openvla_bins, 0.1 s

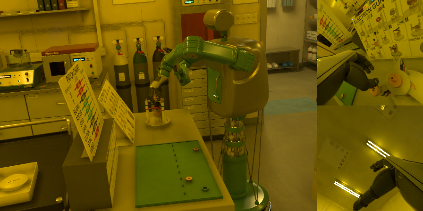R 26 -306 2060, -93 -21 -30, 28 -93 -22, 96, tips 15 -12 123, 21 106 124, 4 106 125. L -10 -32 1798, 8 95 31, 66 -28 70, 27, tips 17 -31 123, 24 -72 125, 7 -72 125. Base. Camera 702, -8 -95 -31

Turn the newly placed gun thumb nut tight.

128 128 128 128 128 128 255 128 128 128 128 128 128 128 128 128 131 127 130 128 128 128 96 128 129 128 128 128 128 128 128 128 128 128 128
